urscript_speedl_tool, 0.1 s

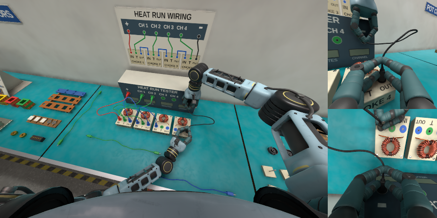R 151 505 410, -1 100 -5, -99 0 12, 0, tips 19 0 130, 19 8 131, -19 11 130, -19 -11 130. L 134 563 281, 60 -5 80, 80 -3 -61, 0, tips 18 3 130, 19 -5 131, -19 -11 131, -19 10 130. Base. Head 0 53. Camera 629, 0 79 61, 100 0 0

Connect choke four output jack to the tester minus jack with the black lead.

speedl(in_tool([-0.017, 0.002, -0.002, 0.00, 0.00, 0.00]), a=5) # right
rq_move(255) # right
set_thumb([0.000, 0.000, 0.000]) # right
set_index([0.000, 0.000, 0.000]) # right
set_middle([0.000, 0.000, 0.000]) # right
set_ring([0.000, 0.000, 0.000]) # right
speedl(in_tool([-0.019, 0.001, -0.002, 0.00, 0.00, 0.00]), a=5) # left
rq_move(255) # left
set_thumb([0.000, 0.000, 0.000]) # left
set_index([0.000, 0.000, 0.000]) # left
set_middle([0.000, 0.000, 0.000]) # left
set_ring([0.000, 0.000, 0.000]) # left
set_base([0.000, 0.000, 0.00])
set_head([0.00, 0.00])
